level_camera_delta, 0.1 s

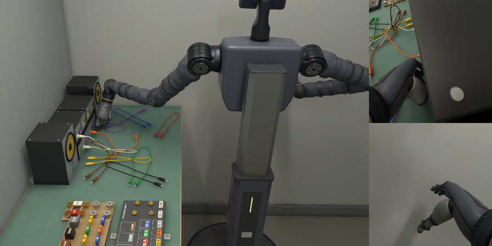R 547 726 1756, -1 71 71, -1 -71 71, 96, tips 15 -12 123, 21 106 124, 4 106 125, -13 107 122, -28 104 102. L -441 914 1621, -39 90 20, -10 -26 96, 3, tips 14 -33 106, 18 -58 108, 6 -45 63, -10 -43 56, -22 -42 51. Base. Camera 929, 1 48 88, 100 -2 0

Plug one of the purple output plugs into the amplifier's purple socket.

R501500500500500500500t500500500i500500500m500500500r500500500l500500500 L518481494500501500506t500505501i499493500m500501503r500501502l500501501 B500500500
